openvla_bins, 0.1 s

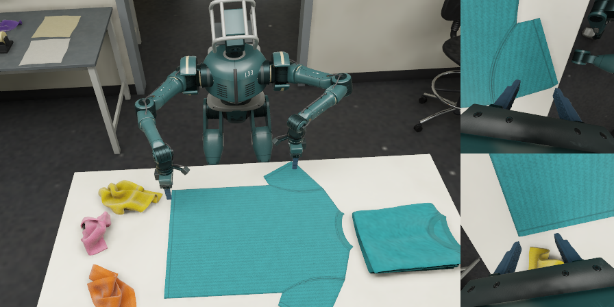R -248 148 1856, 4 70 72, 3 72 -70, 67. L 271 28 1937, 4 71 71, -3 -71 71, 67. Base. Camera 2281, -4 -70 -71

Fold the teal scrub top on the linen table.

129 128 129 128 129 129 148 128 129 129 130 128 128 148 128 128 128
